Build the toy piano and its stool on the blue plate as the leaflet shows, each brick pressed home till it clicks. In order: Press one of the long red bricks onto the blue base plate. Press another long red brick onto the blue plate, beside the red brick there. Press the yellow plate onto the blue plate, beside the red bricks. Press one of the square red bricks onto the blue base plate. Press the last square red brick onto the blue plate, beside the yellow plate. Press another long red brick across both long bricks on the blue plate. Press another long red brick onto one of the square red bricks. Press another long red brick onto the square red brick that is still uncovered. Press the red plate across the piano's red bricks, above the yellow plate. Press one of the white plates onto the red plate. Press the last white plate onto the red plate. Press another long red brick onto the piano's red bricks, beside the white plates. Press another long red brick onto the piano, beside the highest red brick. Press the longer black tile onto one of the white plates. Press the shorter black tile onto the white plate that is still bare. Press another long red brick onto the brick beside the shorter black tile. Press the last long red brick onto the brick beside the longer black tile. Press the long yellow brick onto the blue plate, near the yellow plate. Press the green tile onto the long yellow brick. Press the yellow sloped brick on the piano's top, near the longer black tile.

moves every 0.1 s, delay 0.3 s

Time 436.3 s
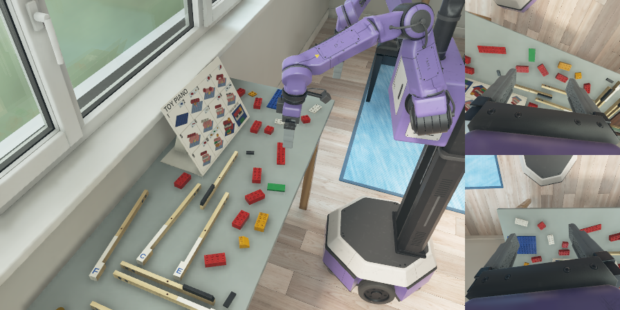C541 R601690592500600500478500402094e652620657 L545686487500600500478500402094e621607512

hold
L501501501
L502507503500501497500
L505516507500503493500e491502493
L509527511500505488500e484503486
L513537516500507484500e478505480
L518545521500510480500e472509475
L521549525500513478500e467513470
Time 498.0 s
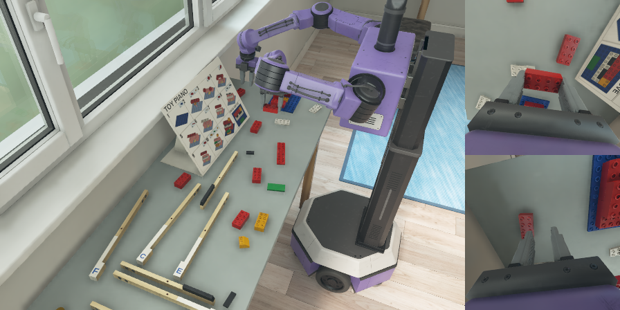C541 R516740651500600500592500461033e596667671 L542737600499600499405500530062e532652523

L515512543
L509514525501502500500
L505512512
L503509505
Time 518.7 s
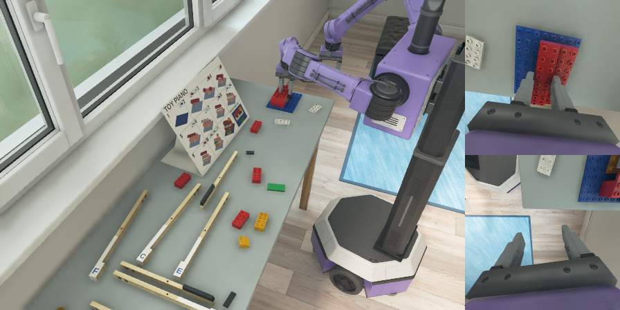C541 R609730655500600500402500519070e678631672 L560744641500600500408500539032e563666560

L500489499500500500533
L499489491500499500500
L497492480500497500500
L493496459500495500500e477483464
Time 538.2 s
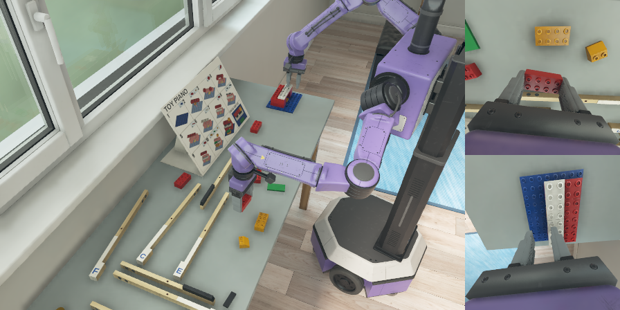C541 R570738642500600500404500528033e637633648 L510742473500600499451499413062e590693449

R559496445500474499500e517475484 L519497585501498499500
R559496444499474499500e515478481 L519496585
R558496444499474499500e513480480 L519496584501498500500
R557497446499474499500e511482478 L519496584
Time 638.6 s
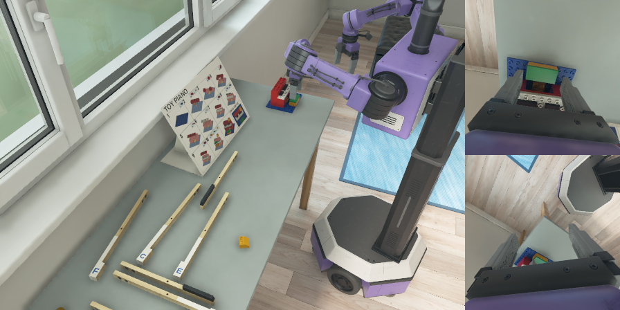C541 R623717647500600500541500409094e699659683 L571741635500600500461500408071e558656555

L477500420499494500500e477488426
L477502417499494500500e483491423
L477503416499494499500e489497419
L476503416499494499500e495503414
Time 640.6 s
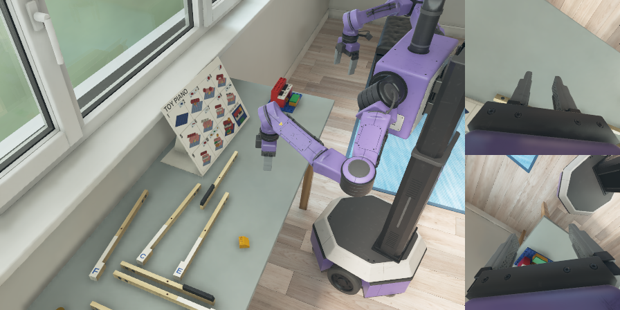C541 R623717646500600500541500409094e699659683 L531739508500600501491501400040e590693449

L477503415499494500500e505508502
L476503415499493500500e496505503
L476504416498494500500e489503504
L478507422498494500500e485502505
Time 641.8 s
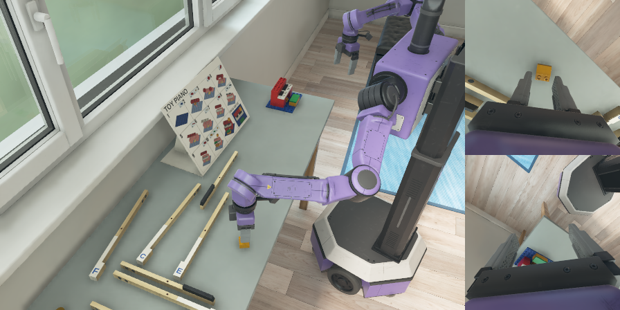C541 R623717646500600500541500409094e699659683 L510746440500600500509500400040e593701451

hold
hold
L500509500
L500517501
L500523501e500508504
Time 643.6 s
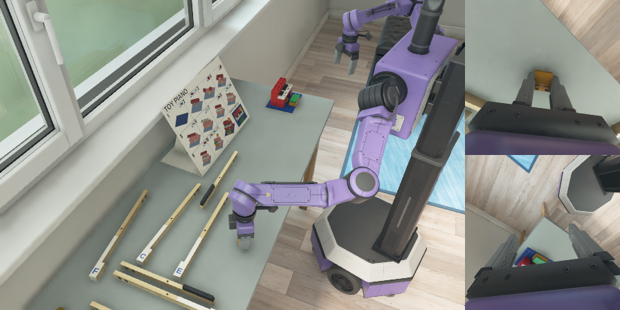C541 R623717646500600500541500409094e699659683 L510755440500600500509500400030e593703452

L501463542e501489495
L502473560e500489495
L503484575e496489496
L503489584e491487497
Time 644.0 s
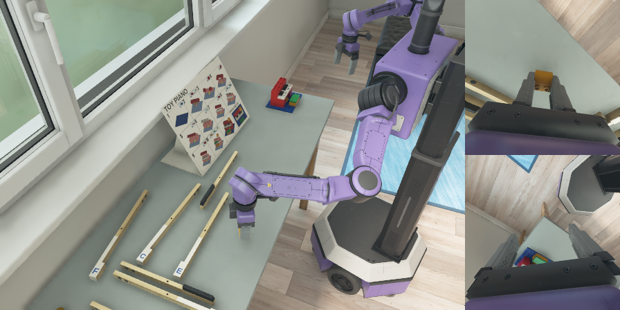C541 R623717646500600500541500409094e699659683 L510745444499600500510500400030e594701451

L503491588e484484499
L503491589e476480502
L503491589e471476504
L503492589e464471508
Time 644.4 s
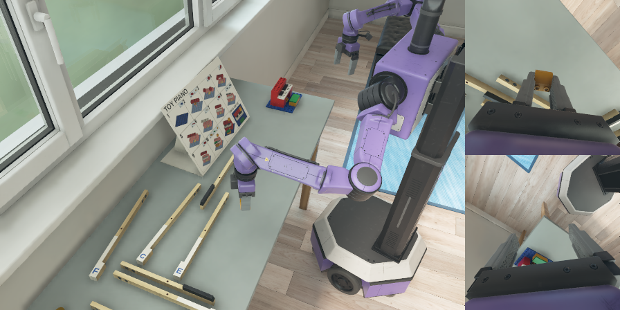C541 R623717646500600500541500409094e699660683 L511738468500600499509499400030e593697449

L504492589e458465513
L504492588
L504496581
L503501571
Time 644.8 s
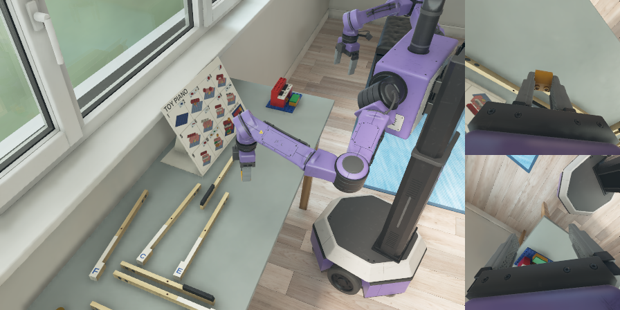C541 R623717646500600500541500409094e699659683 L513735501500600499509499400030e580686452

L502508551
L501513531
L500512514
hold
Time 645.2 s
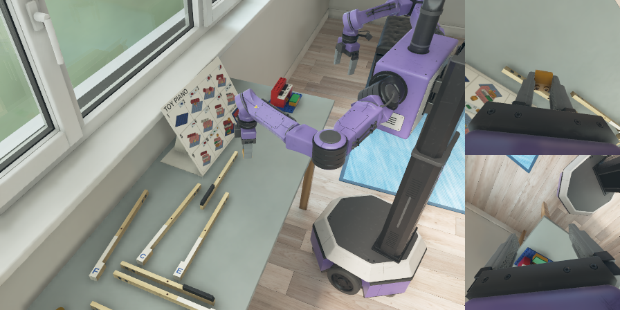C541 R623717647500600500541500409094e699659683 L514735526500600499509499400030e565671460

hold
hold
hold
B504500501
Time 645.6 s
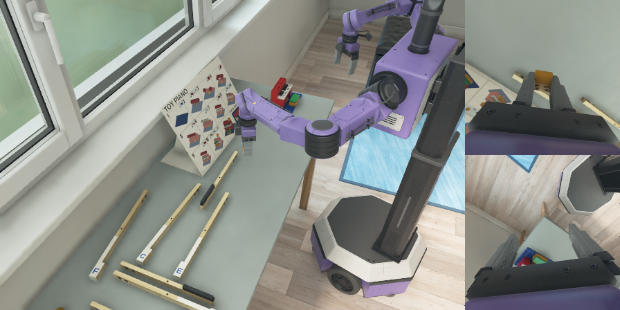C541 R623717646500600500541500409094e699659683 L514738529500600500509500400030e563669463

B517500503
B531500507
B538500509
B535500509
B521500506
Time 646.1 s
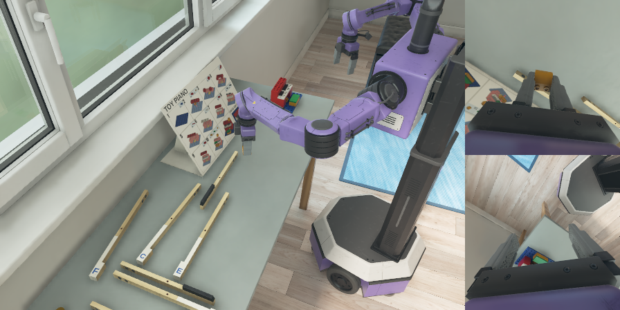C541 R622717647499600500541501409094e697659684 L513737530500600500510500400030e561669464

hold
L505497497
hold
hold
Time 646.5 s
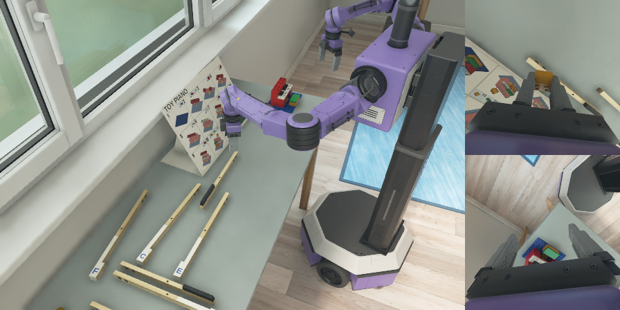C541 R607718656500600500543499410094e683659693 L500739536501600499512499401030e552669470

hold
hold
hold
hold
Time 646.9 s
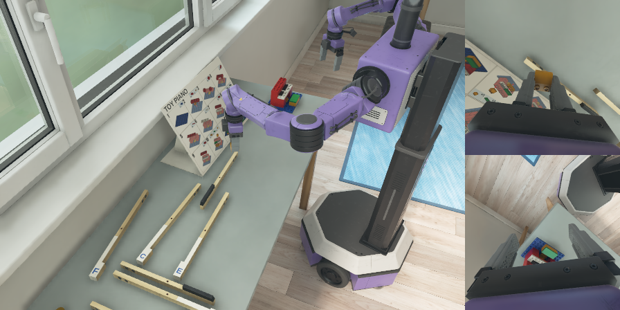C541 R608717655500600500543500410094e683659693 L502738535500600500512500401030e553669470

hold
L500500502
L503499508500501500500
L508498518500502500500
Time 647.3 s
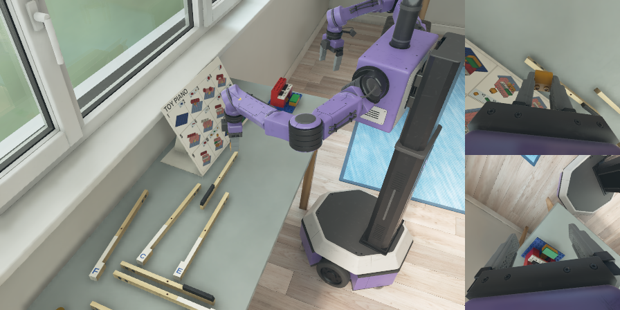C541 R608717655500600500543500410094e683659693 L502738535500600500512500401030e552669470

L516497535500504500500
L523495552500506500500
L529494566500508500500
L532493573501509500500e471466551
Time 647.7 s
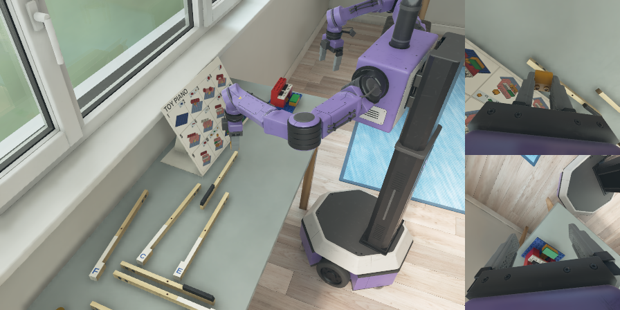C541 R608717655500600500543500410094e683659693 L503738539500600500511500401030e550666472

L534493576501510500500e473469556
L535493576501510500500e476473562
L535492577501509500500e480477566
L535492577501509499500e485480569
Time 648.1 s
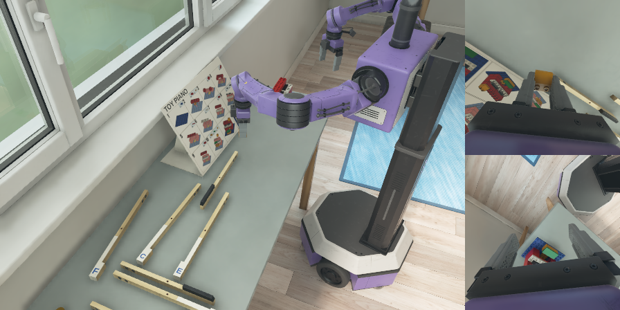C541 R608717655500600500543500410094e683659693 L511736557500600499503499400030e543657483

L535492577501509499500e490484571
L535493577501510499500e495489572
L534493578501510500500e500493573
L534493578501509500500e505498572
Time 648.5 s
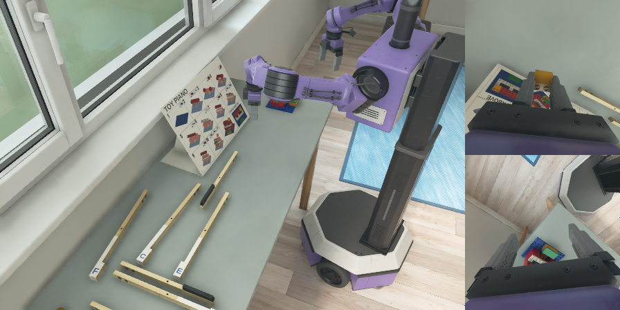C541 R608717655500600500543500410094e683659693 L525733585500600499491499400030e535647511

L534492578501509500500e510501571
L535492577501509500500e515505570
L534492577502510500500e520508568
L534492577502509500500e526512568
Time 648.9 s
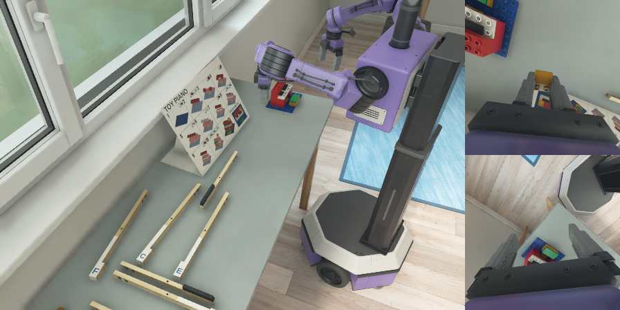C541 R608717655500600500543500410094e683659693 L536731611500600499480499402030e537645536

L533494574501509500500e531516565
L531496569501508500500e534519561
L525502555501507500500e531519548
L517507540501505500500e525519536
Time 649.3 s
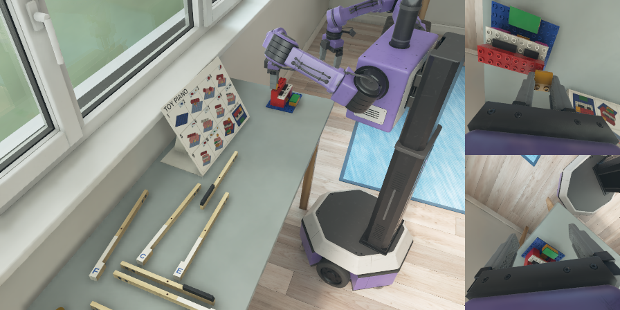C541 R608717655500600500543500410094e683659693 L548729636500600499469499405030e545649560

L509510523501504500500e514516519
L503509512
L500507504
L500505501
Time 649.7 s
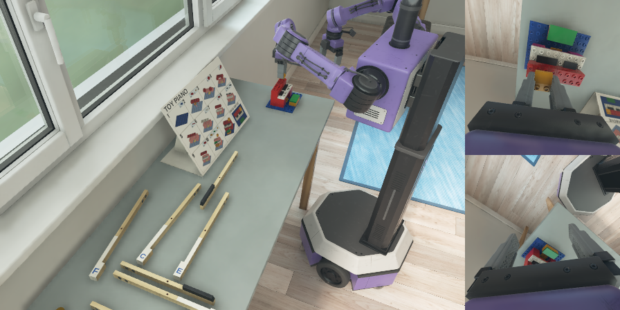C541 R608717655500600500543500410094e683659693 L557730654500600499462499407030e554655573

hold
hold
hold
L500502500
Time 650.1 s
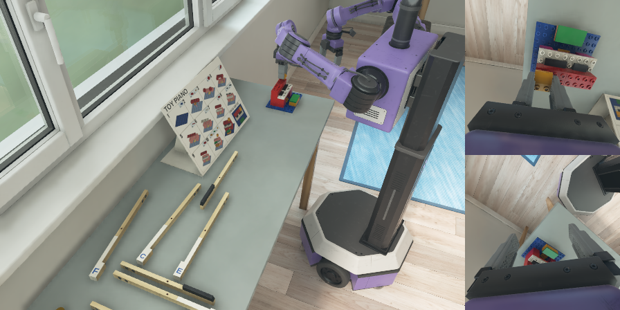C541 R608717655500600500543500410094e683659693 L557732656500600500461500408030e555657574

L500504500
L500505500
L500505500501500501500
L500506500
L500508500
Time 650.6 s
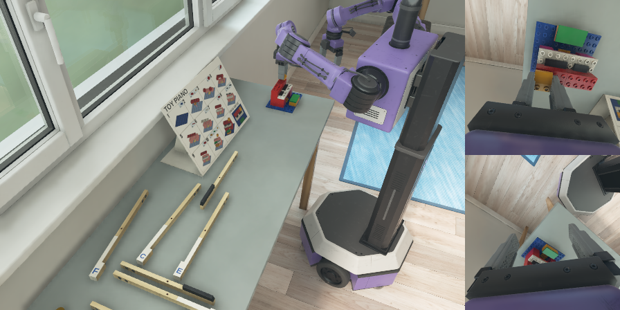C541 R608717655500600500543500410094e683659693 L557733656500600500461500408030e555658575

L500510500
L500512500
L500511500
hold
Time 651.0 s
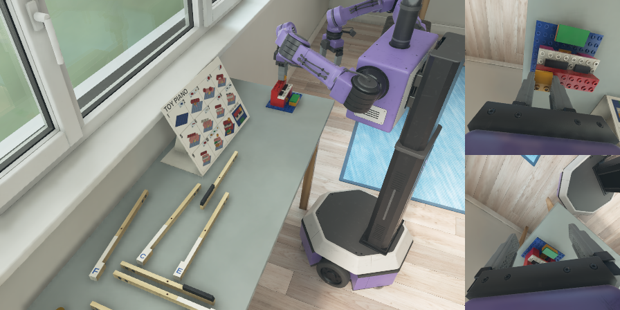C541 R608717655500600500543500410094e683659693 L557734656499600501461501408030e555658574

hold
hold
L500505500
L500501500
